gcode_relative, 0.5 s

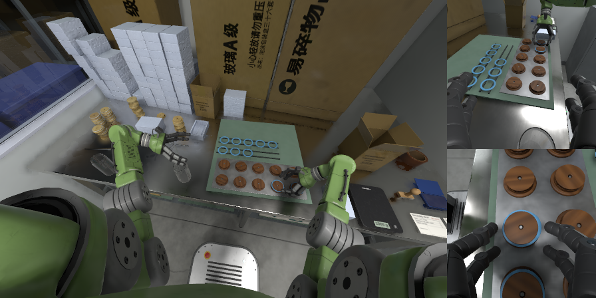R 466 -256 816, 1 58 -81, 100 -1 0, 61, tips 19 -38 147, 18 39 147, -18 39 147, -18 -39 147. L 505 239 978, 15 -90 -41, -99 -17 -1, 126, tips 19 73 146, 18 -73 147, -18 -73 147, -18 73 147. Base. Camera 108 9 1520, 61 8 -79, 13 -99 0

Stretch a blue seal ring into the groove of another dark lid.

T1 G91 G1 X1.9 Y39.5 Z-5.1 A-0.6 B0.1 C0.1 S72.1
T1 M100 (thumb) 0.0 -2.5 0.0
T1 M100 (index) 0.0 2.1 0.0
T1 M100 (middle) 0.0 2.1 0.0
T1 M100 (ring) 0.0 -2.5 0.0
T2 G91 G1 X-0.1 Y0.3 Z0.0
